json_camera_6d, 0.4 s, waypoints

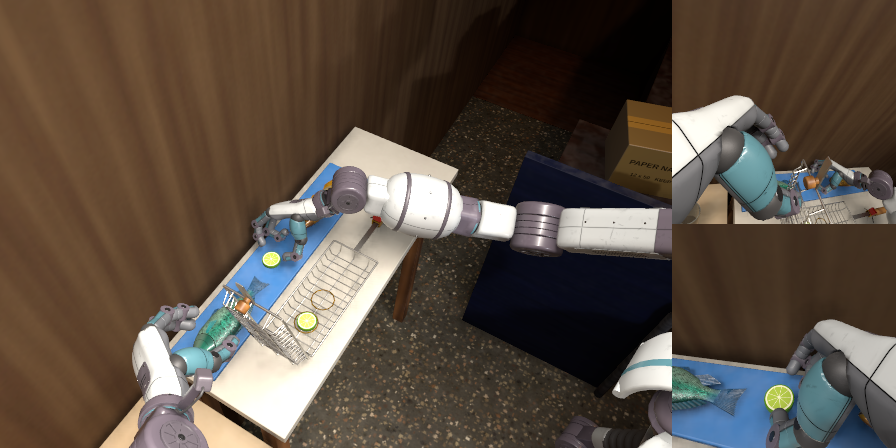R -151 66 1380, -34 87 36, -83 -46 33, 33, tips 23 21 138, 24 95 140, 8 54 92. L -194 161 860, 42 -17 89, 85 43 -31, 58, tips 21 -19 153, 30 -97 154, 6 -97 154. Base. Camera 1167, 1 -62 -79
{"right": {"position": [-0.151, 0.066, 1.380], "rotation": [-0.450, 0.190, -0.872, -0.826, -0.460, 0.326], "gripper": 0.033, "thumb": [0.023, 0.021, 0.138], "index": [0.024, 0.095, 0.140], "middle": [0.008, 0.054, 0.092]}, "left": {"position": [-0.194, 0.161, 0.860], "rotation": [0.332, -0.886, -0.323, 0.846, 0.431, -0.313], "gripper": 0.058, "thumb": [0.021, -0.019, 0.153], "index": [0.030, -0.097, 0.154], "middle": [0.006, -0.097, 0.154]}, "base": [0.000, 0.000, 0.000]}

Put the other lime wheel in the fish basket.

{"right": {"position": [-0.162, 0.087, 1.389], "rotation": [-0.443, 0.191, -0.876, -0.833, -0.450, 0.323], "gripper": 0.033, "thumb": [0.023, 0.021, 0.138], "index": [0.023, 0.095, 0.140], "middle": [0.008, 0.055, 0.092]}, "left": {"position": [-0.194, 0.162, 0.860], "rotation": [0.331, -0.886, -0.323, 0.846, 0.431, -0.313], "gripper": 0.058, "thumb": [0.021, -0.019, 0.153], "index": [0.030, -0.097, 0.155], "middle": [0.006, -0.097, 0.154]}, "base": [0.000, 0.000, 0.000]}
